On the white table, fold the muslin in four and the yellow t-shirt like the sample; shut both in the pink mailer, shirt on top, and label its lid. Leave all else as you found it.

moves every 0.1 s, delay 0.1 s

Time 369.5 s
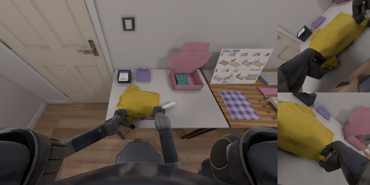C556 R530672315500600502515498599014t515533624i523562625m506561625r490540565l479539559e534620210 L474672309500600501485501401008t516461622i521439624m504438624r487440622l472438609e400614246 E500556

R499506494498500500500t502518494i499493498m500492497r500500497l501501498 L500503497t502483493i499511497m500506499
Rt503525490i498488496m499488495l501500497 L500503497r500502500l500502500
R499505495t502521490i498489496m499490495r500500497l501500497 L499504496t502483492i500513496m501505499r500502500l500502500
R499505494t502520491m499491496r500500497 L499503495m501505499r500502500l500502500
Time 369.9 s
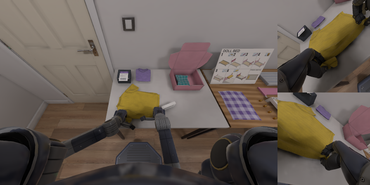C556 R530672314500600502515498599000t516544621i523559624m506556623r490541563l479539557e533619209 L474672308501600501485501401001t516457621i520441624m504442623r487442622l472440609e400614245 E500556

R500505494m500491496l500500498 L499503495t502482491i500514495m500505498r500502500l500502500
R499506493i499489497m500490496r500500497l500500498 L499504496t502480491i499514495m500506498r500502500l500502500
Rt503520490l500501498 L499503495
R497505490m500489495r500501497l500501498 L499503493i499515495
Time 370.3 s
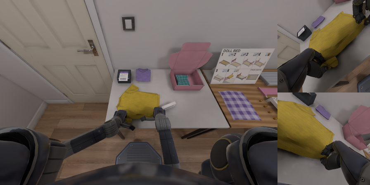C556 R530672313500600502515498599000t516544621i523558624m506556623r490540559l479540554e533619207 L474672307501600500485500401000t516457621i521441624m504443624r487444622l472443609e399613244 E500556

R496506490t503522489i498489496l500501498 L498503493t502479490m500506498r500501500l500501500
Lm500507498r500502500
Rm499489495r499501499l500501499 L499503494i499516494l500502500
Ri498488496 L499502495t502478489i499517494
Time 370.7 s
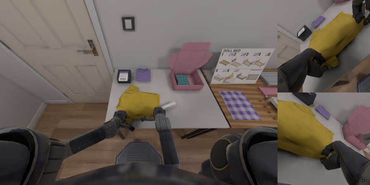C556 R530672312500600502515498599000t516544622i523557624m507556623r490541557l478541552e533619207 L473672306501600500485500401000t516457622i521441625m504443624r487446622l472444609e398613244 E500556

Rr500501499 Lm501507497r500501500
Rr500501499
Rt503523489m499488494 Lt502477489m501507497r500501500l501501500
Li497517493
Ri498488495 Lr500501500
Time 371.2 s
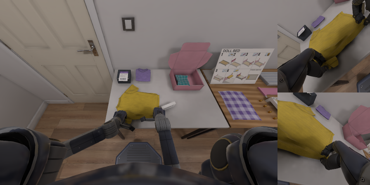C556 R530672313500600502515498599000t516544622i523557624m507555624r490543556l478542551e533619208 L473672306500600500485500401000t517457622i522442625m504444624r487447622l472445609e398613245 E500556

hold
Rt502522490i498489496m498489495 Lt503478490i500516494
R497505494t501519492i498490497m498490496 L498502498t502481492i501515495m500506498e499499504
R497504493t501517493i498491497m498491496 L498500498t502484493i501514495m500505498e497498507
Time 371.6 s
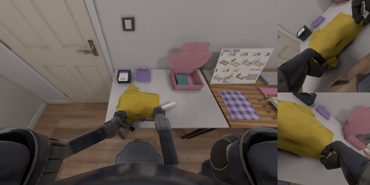C556 R530672313500600502515498599000t517544622i523557624m508555624r490543556l478542551e533619208 L473671306500600500485500401000t516457622i520441625m504444624r487448622l473446609e398613245 E500556

R496502493t501516493 L498498497t501485494i500513496r500501500l500501500e496496509
R496500492t501515494i499491497e505500498 L499495497t501485494m500505498e497496508
R496498490498500500500t501514494i499492497m499492496 L499493496t501486494i499512496e498497505
R497496491 L500493495t501486494r500501500l500501500
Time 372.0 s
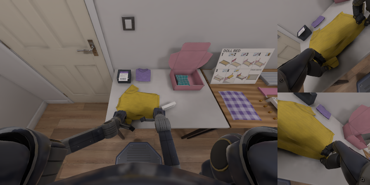C556 R529671311500600500515500599000t516543623i524557625m507555625r490543556l478542551e534618207 L473670306500600500485500401000t516458623i521442626m504445625r487449622l473447609e397612247 E500556

R500496495499500500500t501513494 L501494495500500501500
R500497497t501513495m499492497 L500495496t500487495
R500497496499500500500m499493497 L500496496
R499497494 L499496493e496495503
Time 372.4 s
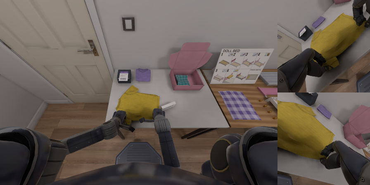C556 R529670309500600499515501599000t516543623i524557625m506555625r490543556l478542551e534618206 L473668304499600500485500401000t516458623i521442626m504445625r487449622l473448609e396611248 E500556

R499497493i499493498 L499497489e490488519
R500497492 L499497488e486480538
R500498491 L499498490e489475548
R499499492 L499498494e495476547
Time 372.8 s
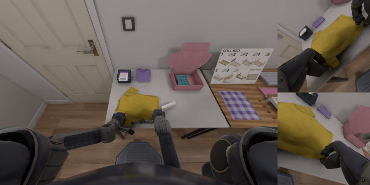C556 R529668307500600499515501599000t516543623i524557625m506555625r490543556l478542551e533616204 L472666300499600500485500401000t516458623i521442626m504445625r487449622l473448609e392606257 E500556

R498500494 Le499486529
R498500496 L499499498
Li499511496
hold
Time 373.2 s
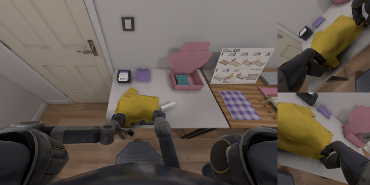C556 R528668305500600499515501599000t516543623i524557625m506555625r490543556l478542551e532615202 L472666299499600500485499401000t516458623i521442626m504445625r487449622l473448609e390599269 E500556

hold
hold
Re507502500
Re518506501
Re525509503
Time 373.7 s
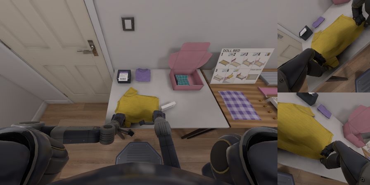C556 R528668305500600498515502599000t516543623i524557625m506555625r490543556l478542551e534615202 L472666299499600500485499401000t516458623i521442626m504445625r487449622l473448609e391599269 E500556

Re526508505
Re526507506
Re525507507
Re523507507
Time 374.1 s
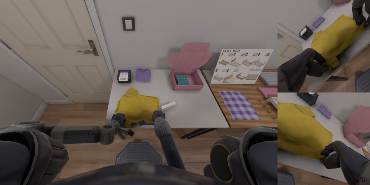C556 R528668305500600499515501599000t516543623i524557625m506555625r490543556l478542551e545619204 L472666299499600500485500401000t516458623i521442626m504445625r487449622l473448609e391599269 E500556

Re522506507
Re520504508
hold
hold
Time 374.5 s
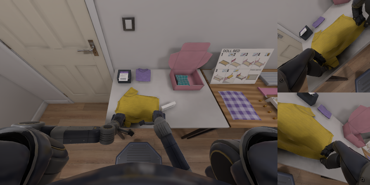C556 R528668305500600499515501599000t516543623i524557625m506555625r490543556l478542551e555621207 L472666299499600500485500401000t516458623i521442626m504445625r487449622l473448609e391599269 E500556

hold
hold
R500499500t501512495 L500498500t500488495
R500498500499499501500 L501496501499500500500t500489496i499510497m500503499
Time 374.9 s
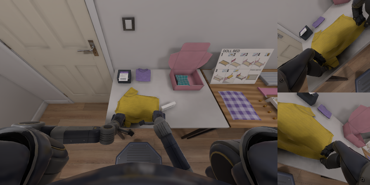C556 R528668305500600498515502599000t516543623i524557625m506555625r490543556l478542551e556621207 L472666299499600500485500401000t516458623i521442626m504445625r487449622l473448609e391599269 E500556

R501498500498499501500t500511496i498494498m500494497 L501494502
R501497501497499500500t500510496 L501492502498501500500t500490496
R501497502496499500500 L501489504497501500500
R501496503495499501500 L502488506497501501500r500501500l500501500
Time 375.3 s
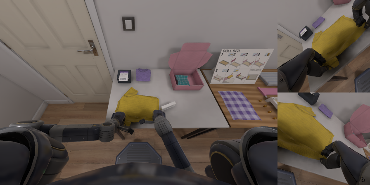C556 R528667306500600495513505599000t516543623i523557625m506555625r490543556l478542551e555622209 L472663301499600497484497401000t516459623i521443626m504445625r487450622l473448609e391599270 E500556

R501496503495499501500 L502489508497501501500
R501497502495499501500 L502490508497501500500
R501498502495499501500i499495498 L502492508497501500500
R501498503495499501500t500509497 L503494509497501500500
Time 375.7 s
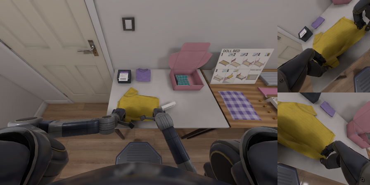C556 R529666307498599487512513598000t516543623i523557625m506555625r490543556l478542551e555625214 L473659304499600492483492402000t516459623i521443626m504445625r487450622l473449609e391597272 E500556

R501499503494499501500m500495498 L502496511496501501500
R501499503493499500500 L502497512495501501500
R501499503494499500500 L503498513495501501500
R501499503494499501500 L503498514495502501500
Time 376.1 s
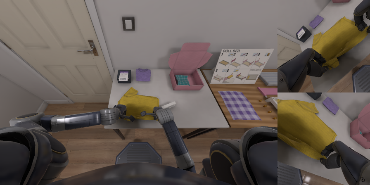C556 R529666308498597478510522597000t516543623i523557625m506555625r490543556l478542551e554627221 L474657309497599485482485403000t516459623i521443626m504446625r487450622l473449609e392596276 E500556

R502500503494500501500 L503498514495502501500
R502500503493500501500 L503498515495501501500e506495515
R501500503493499501500 L502499515495501501500e506494515
R501499503494499501500 L502500514496501501500e506495513
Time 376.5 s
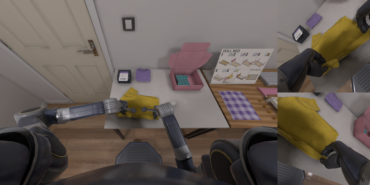C556 R529666309496595468509532594000t516543623i523557625m506555625r490543556l478542551e554629228 L475657315495597477480477405000t516459623i521443626m504446625r487450622l473449609e395595282 E500556

R501500503495500500500 L502501513496500501500
R501500503495500500500 L502502513496500501500
R500501502494499501500 L503504512496500501500
R500502503495499501500 L503507512497500500500
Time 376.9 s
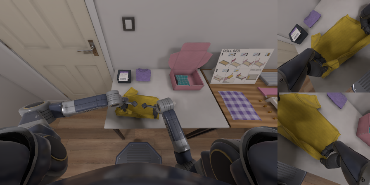C556 R529666310496592460508540591000t516543623i523557625m506555625r490543556l478542551e554631235 L476658321494595471480470407000t516459623i521443626m504446625r487450622l473449609e398593287 E500556

R501502503495499500500 L502509511497500500500
R501502502495500500500 L502510511497500501500t500490496
R501502502496500500500 L502509509497500501500
R501503501497500500500 L502507507497500501500
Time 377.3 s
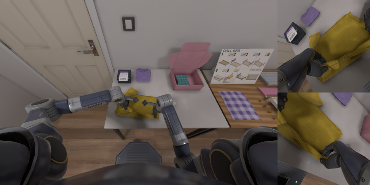C556 R529667311496588453507547588000t516543623i523557625m506555625r490543556l478542551e554631241 L477662326493594466480465408000t516459623i521443626m504446625r487450622l473449609e401594290 E500556

R500502501498500501500 L501505504
R500501500 L500503502499500500500
R500500499499499500500 L500502501
L500500500
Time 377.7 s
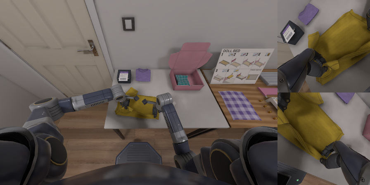C556 R529668312496587451507550587000t516543623i523557625m506555625r490543556l478542551e554631243 L477664328492593463480462410000t516459623i521443626m504446625r487450622l473449609e403594292 E500556

R500499500500500500500
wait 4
Li500508497
R501499500t500506498i500496499m500496498r500499502l500500501 L501499500t500493498i500506498m501501500r500498500l500498500
R501499501t499498500i500499500m500501500r500499504l501498503 L501499501t499501500i500501499m500497500r500493500l500495500
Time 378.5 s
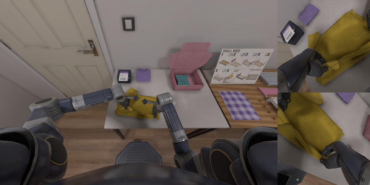C556 R529667312496587450506550586000t516543623i523557625m506555625r490543556l478542551e554631244 L477664328492593463480462409000t516459623i521444626m504446625r487450622l473449609e403594292 E500556

R500499502t499493501i500502500m500504500r500500506l501498507 L501499501t499505501i499498500m500495501r500492500l500492500
R500498502t499491501m500505500r500499504 L501499501t499507501i499497500r500492500l500493500
R500498502t499490500i500505500m500506500 L501498502t499508500i500495499m500495500r500493500l500493500
R501499502t500495500r500500502l500500502 L500498502t500505500i500497500m500497500r500496500l500495500
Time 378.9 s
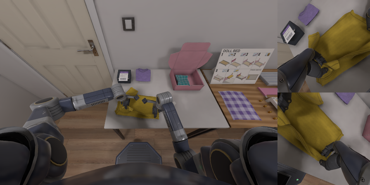C556 R529667313496587450506550586009t515535624i523559625m506559625r490541562l479539558e554631245 L477664329492593463480462409009t515465624i521441626m504441626r487441622l473440609e404594292 E500556

R501499502t500496500i500504500m500504500r500500502 L500499502t500504500i500496500m500496500r500495500l500494500
R501498503t500496500i500504500m500504500r500500502 L501499502t500503500i500496500m500496500r500496500l500495500
R501498503t500496500i500504500m500504500r500500502 L501498503t500504500i500496500m500495500r500495500l500495500
R501498503501500500500t500496500i500504500m500503500r500500502 L501498504i500497500
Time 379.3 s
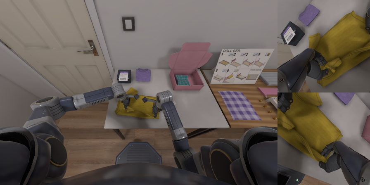C556 R530667315496587450506550586021t515529624i523564625m506565625r490541564l479539559e554631247 L477663331492593463480462409019t515470624i521436625m504436625r487435622l473433609e404594293 E500556

R500498504503500500500m500502500r500499501 L501498504502501500500t500503500i500497500m500497500r500497500l500497500e500496503
R500497505505500499500t500497500i500502500m500502500r500499501 L501497504504502499500t500504500i500496500m500497500r500497500l500497500
R501496505505499499500t500498500 L500496505505502499500r500497500l500497500
R501496506505499500500t500498500i500502500m500502500 L500495506505502499500t500504500i500497500m500497500r500497500l500497500
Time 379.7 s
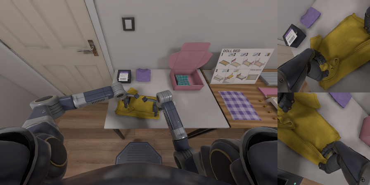C556 R530666317497589454507546589027t515526624i523568625m507568625r490540566l479539559e554631247 L478662333492594467478466409028t515474624i521432625m504432625r487431622l472429609e404593294 E500556

R501495508507499500500 L500494507505502499500i500498500
R501493508508499499500t500498500i500502500m500502500 L500493508505503499500t500503500i500497500m500497500r500498500l500497500
R500491509508498499500 L500491510506503499500i500498500
R500489509508497500500i500501500m500502500 L500489511506503498500i500498500m500498500r500498500l500498500
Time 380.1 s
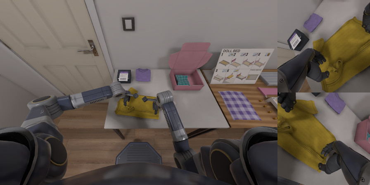C556 R530663321498593464505536593031t515524624i523570625m507570625r490540566l479539559e554631246 L477660337493596474474473407035t514478624i521428625m504428625r487428622l472426609e403592293 E500556

R500488509508497500500m500501500 L499488510506503498500t501501500
R501489508507498500500 L499489509505503499500l500499500
R501492506505499500500 L499492507503502499500r500499500
R501494505504499500500 L499494505502502499500t500501500
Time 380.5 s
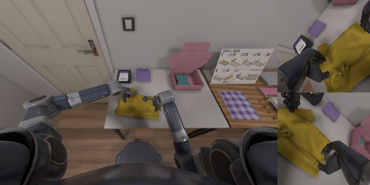C556 R530659326500596474502526596033t515523624i523571625m507571625r490540566l479539559e554631245 L477655342494598482470481407037t515479624i521427625m504427625r487427622l472425609e401591293 E500556

R502494506504498500500 L499494507503502499500e497494502
R504493509504497500500 L498493509503503499500m500499500
R506492511505497501500 L498493510503504499500
R506492511505497501500 L497493510503504499500
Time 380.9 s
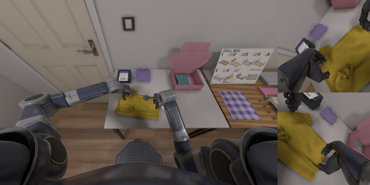C556 R532656330500598480498520598033t515523624i523571625m507571625r490540566l479539559e554631246 L476653346495599486465485407038t515480624i521427625m504427625r487426622l472424609e400588293 E500556

R505492510505497500500 L497493510503504498500
R505492510505497500500 L498493510503504498500t500501500i500499500l500499500
R505492510505497500500 L498493510503504499500
R506492510504497501500 L498493510503503499500
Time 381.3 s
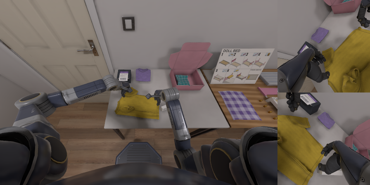C556 R534653335501599487494513599033t515523624i523571625m507571625r490540566l479539559e554631247 L475650351496600491459490409039t515480624i521427625m504426626r487426622l472424609e398586293 E500556

R506492511504497501500 L498493510503503498500
R506493510505496500500 L498493510504504498500r500499500
R505493510505496500500 L497493510503504499500
R505492510505497501500 L497493510503504499500e498492502
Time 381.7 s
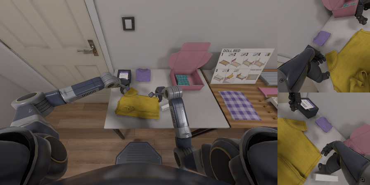C556 R536650340501600494488507599033t515523624i523571625m507571625r490540566l479539559e554631249 L474647356498600496454496411039t515480624i521426625m504426626r487426622l472424609e397585292 E500556

R506492510505497500500 L498493510503504499500
R505493510504497500500 L498493509503504499500
R503496506 L499495505502502499500
R501498501501500500500
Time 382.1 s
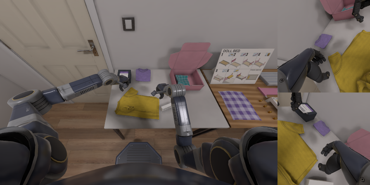C556 R538647345500600499484501599033t515523624i523571625m507571625r490540566l479539559e555631251 L473645361499600500449500414039t515480624i521426625m504426626r487425622l472424609e396582293 E500556

R501499499501500500500
hold
R500500499
hold
hold
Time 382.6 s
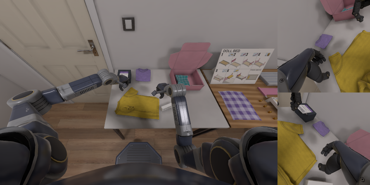C556 R538647345500600500484500599033t515523624i523571625m507571625r490540566l479539559e555631251 L473644361500600500449500414039t515480624i521426625m504426626r487425622l472424609e396582293 E500556

hold
R500500498
hold
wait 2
L500500496r500501500
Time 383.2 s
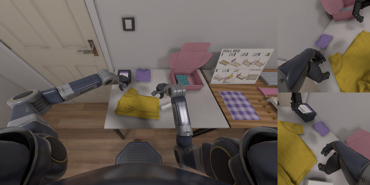C556 R538647345500600500484500599033t515523624i523571625m507571625r490540566l479539559e555631251 L473644361500600500449500414039t515480624i521426625m504426626r487425622l472424609e396582293 E500556

L500501491499499500500t500497500i500503500m500503500r500503500l500503500
L501501484498498501500t500496500i500502500m500502500
L501502478498497501500t500498500i500503500m500503500r500503500l500503500
L501504474497496501500i500501500m500501500r500504500l500503500
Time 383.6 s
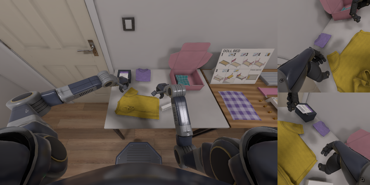C556 R538647345500600500484500599033t515523624i523571625m507571625r490540566l479539559e555631251 L473645356499600498451498413034t515477624i521428625m504428625r487428622l472426609e395583291 E500556

L501505472497495502500t500497500i500503500m500502500r500506500l500506500e497505494
L503506472497496502500t500498500i500503500m500504500r500503500l500503500e498504495
L503506473497496502500t500496500i500505500m500505500r500506500l500505500
L503507474496496502500t500496500i500505500m500506500l500504500
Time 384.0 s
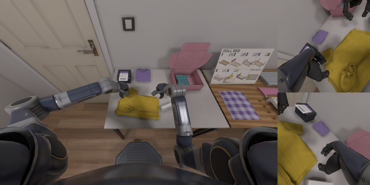C556 R538647345500600500484500599033t515523624i523571625m507571625r490540566l479539559e555631251 L474648344497600494457493410029t515476624i521432625m504432626r487433622l472431609e394586288 E500556

L503508474496496502500t500493500i500505500m500506500r500506500l500505500
L504509475497495502500t500496500i500505500m500506500l501505500
L505509476497495501500t500496500i500505500m500505500r500503500l501504500
L507509476496496501500t500497500i500505500e505508499
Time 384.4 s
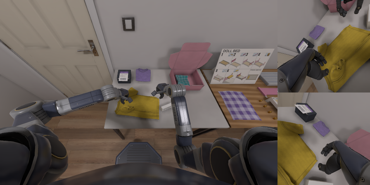C556 R538647345500600500484500599033t515523624i523571625m507571625r490540566l479539559e555631251 L475651333496599489464488407016t515470624i521438625m504439626r487439622l472437609e394591285 E500556

L510510475497496501500t500496500i500504500m500503500r500502500l500502500e507509501
L514512474497496501500t500496500
L516513476497495501500t500499500r500502500l500502500
L515515482497495501500t500495499i500504499m500503499
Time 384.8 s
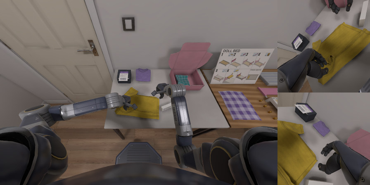C556 R538647345500600500484500599033t515523624i523571625m507571625r490540566l479539559e555631251 L480656322495599483470483406008t515465624i521442626m504443626r487442622l473440609e397596284 E500556

L512517487497496501500t500499500i500501500m500501500
L507519493498498501500t500495499i500503499m500502499
L504519498t499499500i500499500m500499500
L502515500t500498500i500501500m500501500
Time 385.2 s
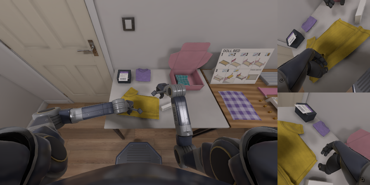C556 R538647345500600500484500599033t515523624i523571625m507571625r490540566l479539559e555631251 L484664318495598480475479405002t516462624i521445625m504445625r487443622l473441609e403602284 E500556

L501510500t500495498i500503499m500501499
L501504499t500501500i500499500m500499500
L500501499t500502501
Lm500499501
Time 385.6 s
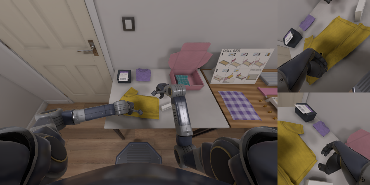C556 R538647345500600500484500599033t515523624i523571625m507571625r490540566l479539559e555631251 L485668318495598480475479405001t515460623i521445625m504444625r487443622l473441609e404604283 E500556

hold
hold
L501499501
L501499503e502497505
L501500507
